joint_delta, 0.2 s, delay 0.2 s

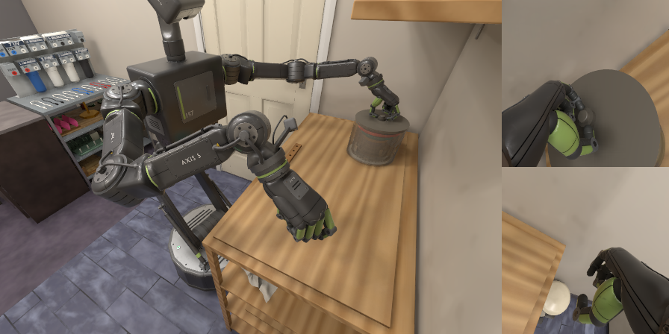R joints 79 33 -55 79 51 -84 35, 644 -209 254, 4 1 -100, 100 0 4, 20, tips 16 23 106, 17 72 107, 6 44 74, -10 40 66, -21 39 60. L joints 70 60 -51 58 72 -63 -3, 609 531 180, 4 0 -100, -100 -7 -4, 16, tips 17 -25 107, 17 -68 108, 6 -45 63, -10 -43 56, -22 -41 51. Torso joints 407. Base. Camera 751 -480 635, -51 59 -62, 77 63 -3

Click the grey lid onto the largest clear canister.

R500500500500500500500501t500500500i500500500m499500500r500500500l500500500 L508503502504499490501511t498510503i498489504m500501505r500502503l500502502 B500500500
